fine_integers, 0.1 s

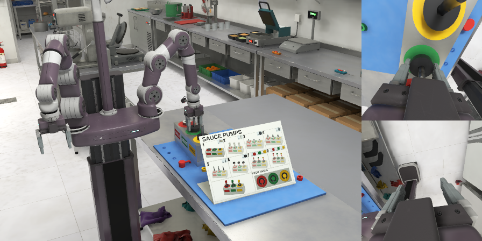R 359 -312 345, 0 0 -100, 0 -100 0, 94. L 36 435 156, 0 0 -100, 4 -100 0, 58. Base. Camera 1901 -416 1023, -86 36 -37, 40 92 -4
35859,-31219,34537,31415,6,7,9400,3608,43547,15650,31403,613,33,5819,0,0,0

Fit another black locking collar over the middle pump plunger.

35876,-31159,34526,31416,5,-20,9400,3612,43565,15411,30733,-6747,-74,4752,5,-4,0
